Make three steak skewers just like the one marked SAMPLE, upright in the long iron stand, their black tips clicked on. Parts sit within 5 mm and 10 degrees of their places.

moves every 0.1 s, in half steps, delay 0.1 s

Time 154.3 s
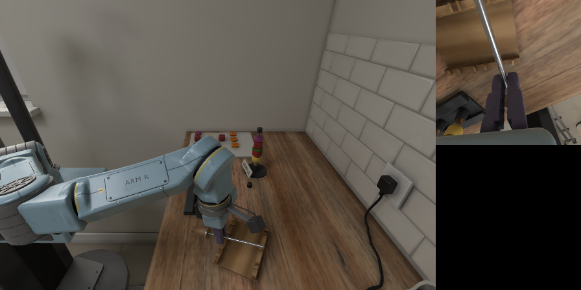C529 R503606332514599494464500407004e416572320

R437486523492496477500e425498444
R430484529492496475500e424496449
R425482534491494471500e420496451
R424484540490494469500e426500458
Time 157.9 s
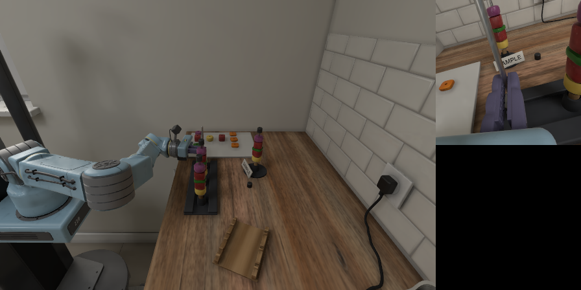C529 R490604421599500488488500401004e440584347

hold
hold
hold
R498500498500500500514
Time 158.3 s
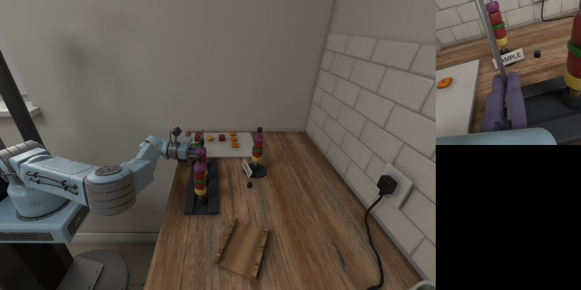C529 R490605421599500488488500401004e440585347

hold
hold
R500500500
hold
hold
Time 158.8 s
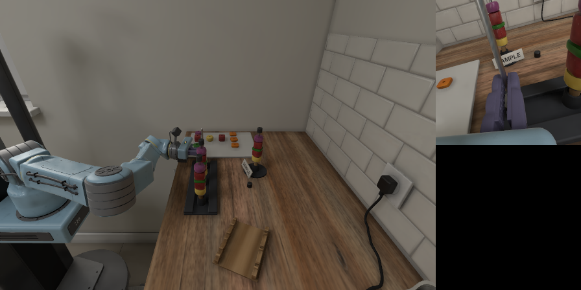C529 R490605421599500488488500401006e440585347

hold
hold
R494498499
R483496497e498522490
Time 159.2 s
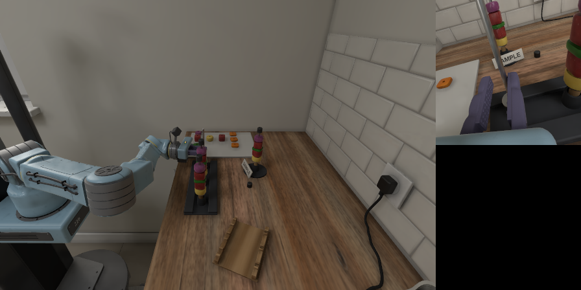C529 R490605421599500488488500401020e440585347

R469492499e500548488
R456486506500500502500e503554495
R461488519501498506524
R475494533502494512500
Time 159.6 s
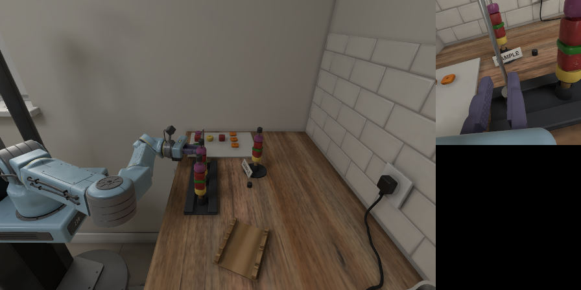C529 R482602421599502488488500401020e440595347

R495504550502492520500
R505508564503490528500
R511512573502488532500
R509514576502486532500
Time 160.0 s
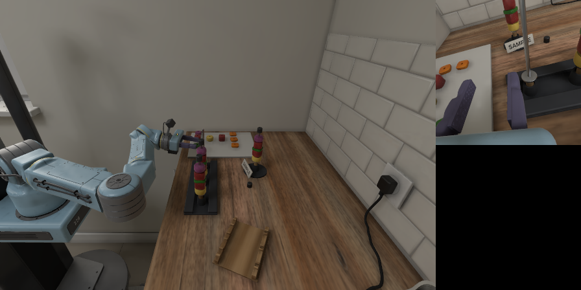C529 R481603433598519495495500400044e444593356

R510512577500484533500e515486550
R510512577500484533500e514494554
R509512576500486533500e513496552
R509512576498486533500e512496559
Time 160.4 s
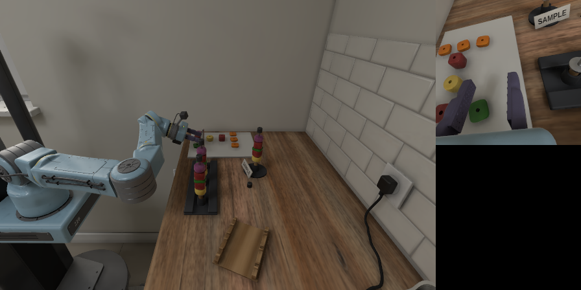C529 R484606450591542505506500400044e448590368

R509512574498486533500e511500559
R509512572497486531500e509504553
R506510558496488525500e507502550
R503506538497492517500e504500534
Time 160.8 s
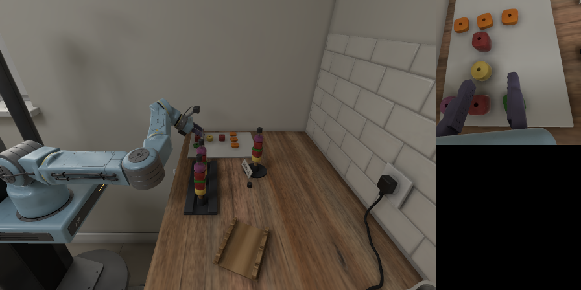C529 R486609466577562512516500401044e450590380

R502504520500496510500
hold
hold
R500500500
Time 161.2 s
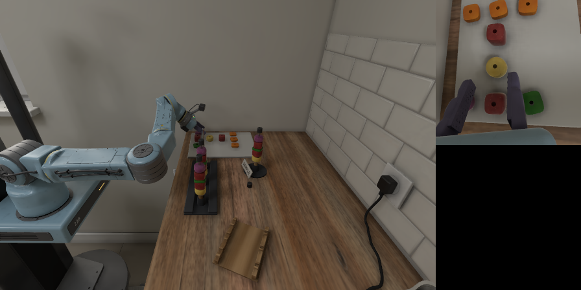C529 R486609470573567514518500402044e450590382

hold
R504504501
R514506501
R525512504
R534520508e502530512
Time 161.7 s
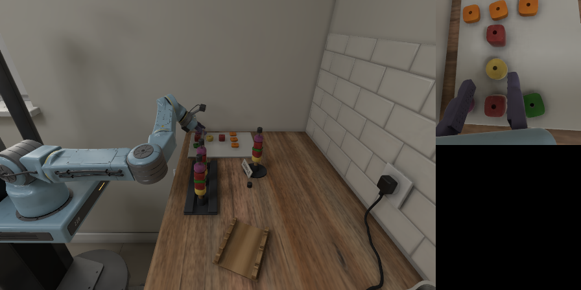C529 R488610470573567514518500402044e450592383

R532530509e502534510
R518536507e501532506
R505532505
R501528506
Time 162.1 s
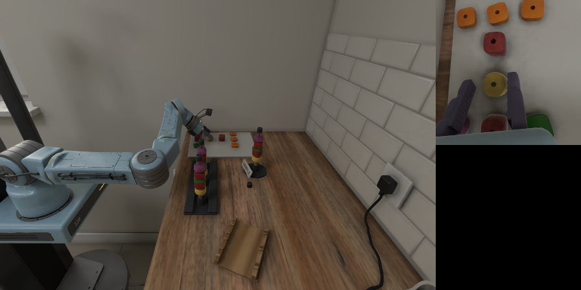C529 R493616472573567514518501402044e451597384

R499516504
R498506502
hold
R500500500500500500485
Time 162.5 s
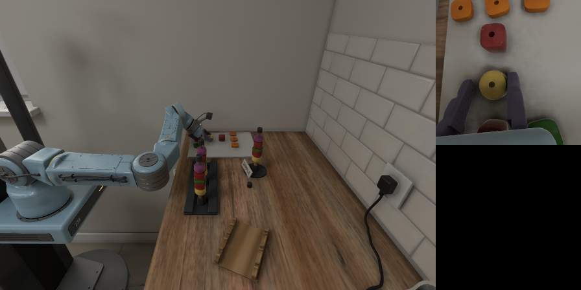C529 R493620473573567514518501402044e451600385

hold
hold
hold
R500500500500500500495
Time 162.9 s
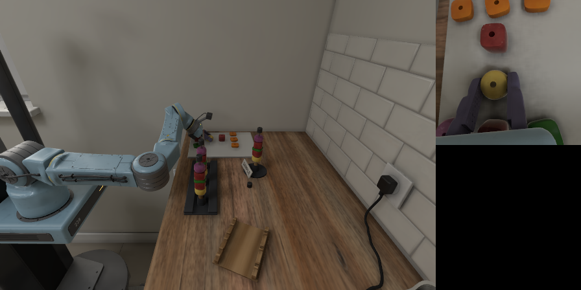C529 R493620473573567514518501402031e451600385

hold
hold
R500488500
R500474500e500488500
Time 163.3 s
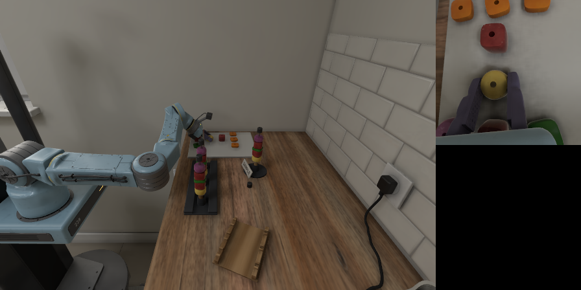C529 R494619473573567514518501402031e451599385

R500456498
R499448492e499464496
R495448474500502500500e497460484
R490456455500504500500e495466462
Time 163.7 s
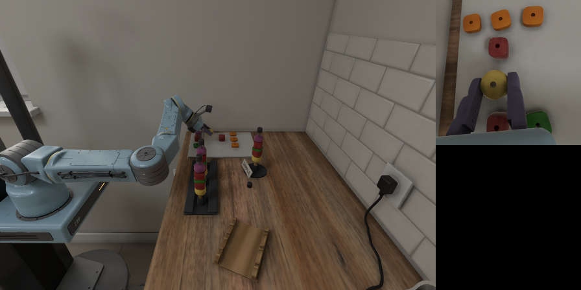C529 R493609470573567513518500402031e450592383

R486454435500506500500e492464443
R484448420500508500500e486452431
R483448414498508500500e481452426
R482446412498508500500e475448425
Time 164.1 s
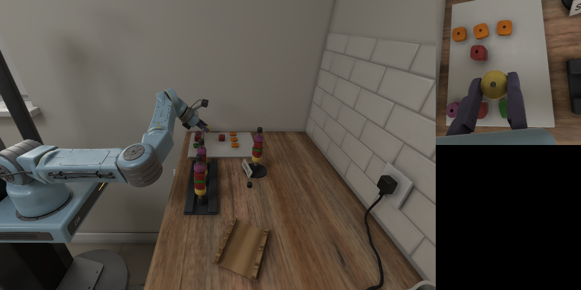C529 R489598454574567510513500401031e447583369

R482446412500508502500e470450424
R480446410500508502500e466454425
R480446410500508500500e462456425
R482448412500508500500e459460428
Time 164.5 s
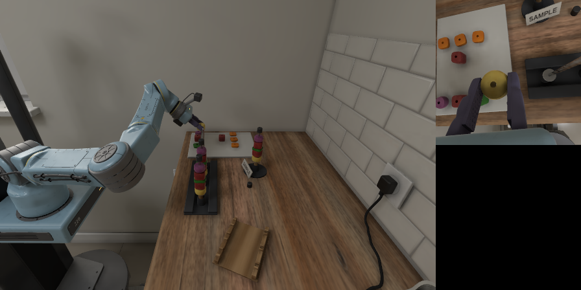C529 R485586434574567505507500400031e440573352

R483452418500508500500e458464436
R485456429500508500500e462470446
R489468451e471478463
R494482468e482488477
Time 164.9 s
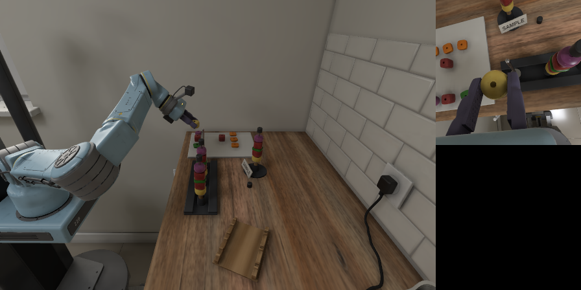C529 R482577419574567502502500400031e432567340

R498494486e492496489
R499498496500502500500e498498498
hold
hold
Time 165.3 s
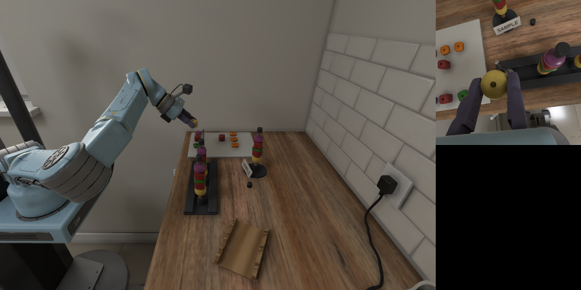C529 R481576417574567501501500400031e431566339

R514500500
R529500501
R537504502e516524511
R536506500e519532513
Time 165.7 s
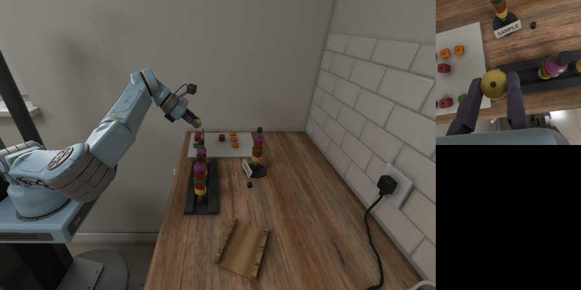C529 R486576418574567501501500400031e433569341

R526510499e512524508
R510516500e507518503
R502524500
R500536500
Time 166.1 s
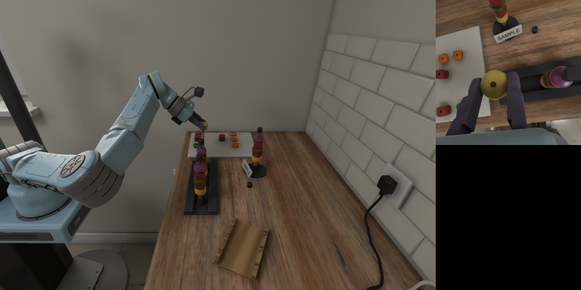C529 R490580418574567501501500400031e435574342

R500556500e505538493
R498572500e507554493
R500582500e506564491
R500582500e508570497
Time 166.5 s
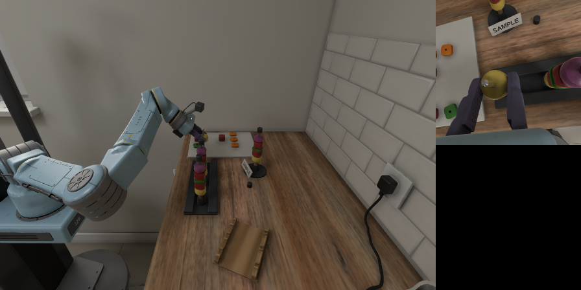C529 R490595417574567501501500400031e436584340

R500576500e504562497
R500566500e502554500
R498544500e502540498
R500526500
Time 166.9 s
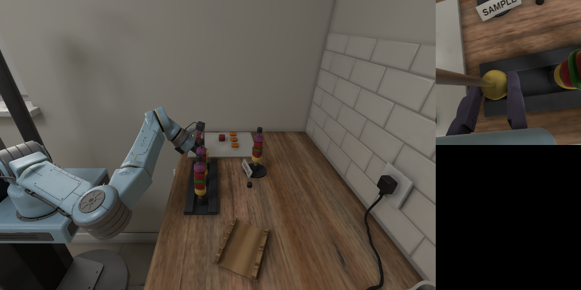C529 R490608417574567501501500400031e436596339

R500514500
R500502500
hold
hold
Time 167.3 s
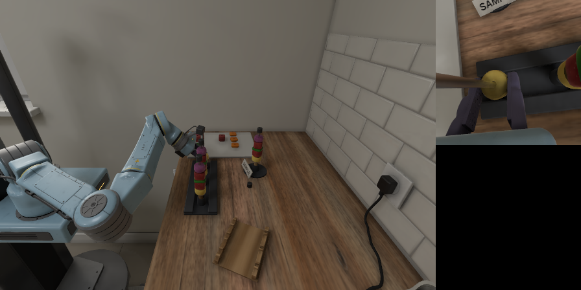C529 R490610417574567501501500400031e436598339

R500500500500500500513
hold
hold
hold
R494498499
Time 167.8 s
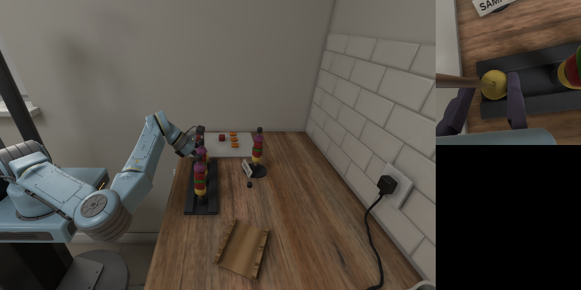C529 R490610417574567501501501400044e436598339

R483494495
R466486494e492474487
R451478499e490454488
R450480513500500500496e496446501
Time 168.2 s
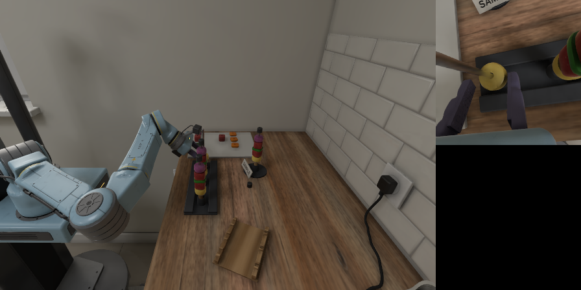C529 R484608417574567501501501400044e435592337

R461486533e508448523
R474496559e524454555
R482506582500502500500e534456579
R487508600e538456599
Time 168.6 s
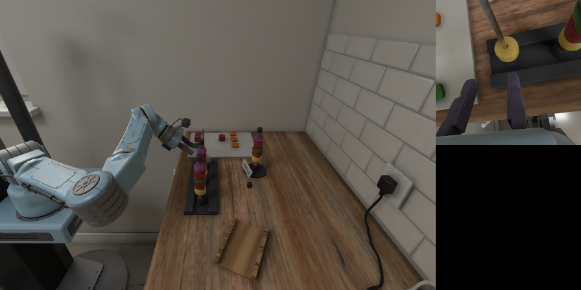C529 R477606426574567501501500400040e439581347

R486508606500502500500e536464609
R485508608500502502500e531468614
R485508610500502500500e525474615
R486508606500502500500e518482611
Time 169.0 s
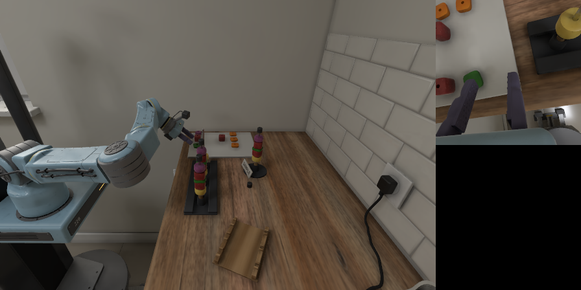C529 R474608449574567499499500400040e446574371

R487508598e510488604
R489506577e505492582
R493504552e501496553
R497502527e501502526
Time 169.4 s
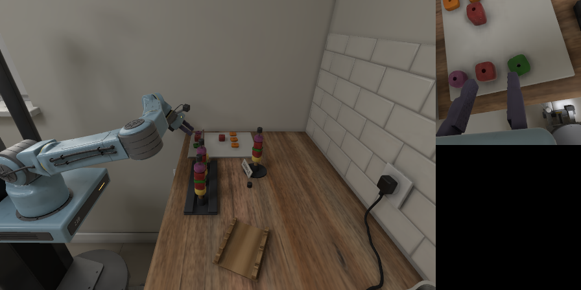C529 R471610469574567498498500400040e448572389

R498500511e500502512
Re500502502
R500500500500502500500
hold
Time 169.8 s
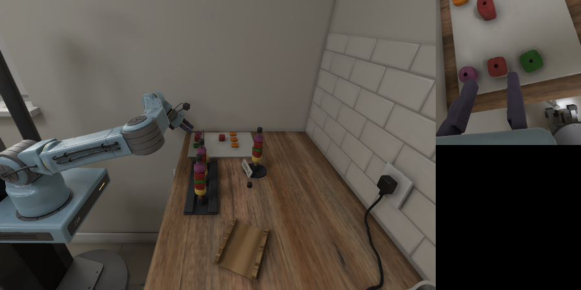C529 R471610471574567499498500400040e448572391

hold
R510504498
R520508498
R532516498500504500500e508530497
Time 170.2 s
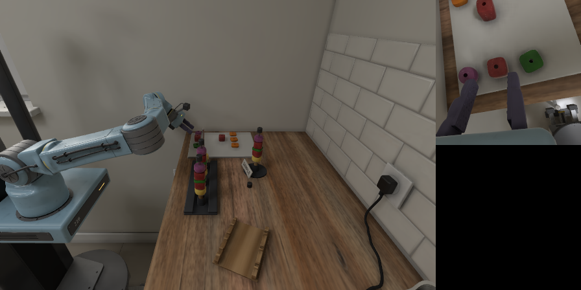C529 R472610471574567498497500400040e448573391

R535524500e508538501
R525532502500502500500e507536503
R511536502e505530505
R503530506e505526503
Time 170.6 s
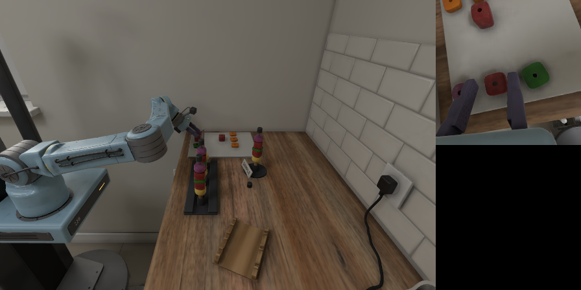C529 R478616471574567496495500400040e450581391

R501522506
R501512504
hold
hold
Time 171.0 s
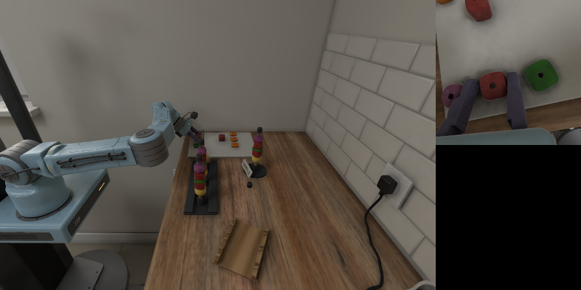C529 R479620472574567497495500400040e450583392

R498498500500500500486
hold
R500500500
hold
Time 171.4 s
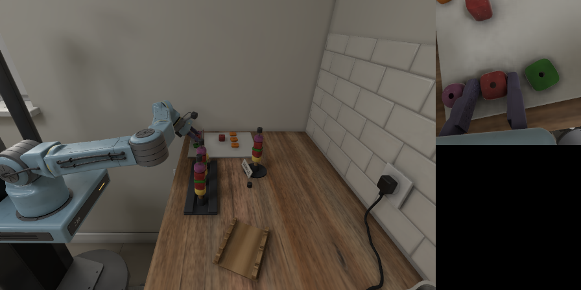C529 R479620472574567497495500400030e450583392

R500500500500500500494
hold
hold
hold
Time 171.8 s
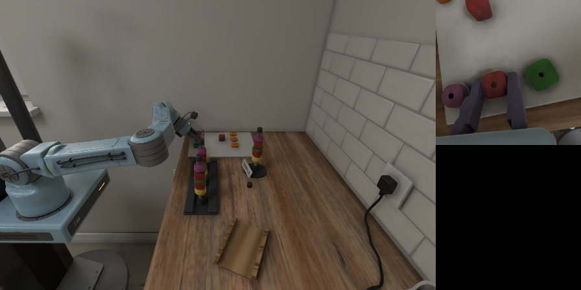C529 R479620472574567497495500400028e450583392

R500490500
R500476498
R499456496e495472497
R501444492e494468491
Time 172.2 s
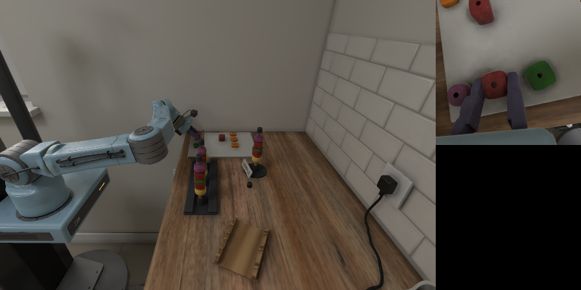C529 R479615472574567497495500400028e449579392

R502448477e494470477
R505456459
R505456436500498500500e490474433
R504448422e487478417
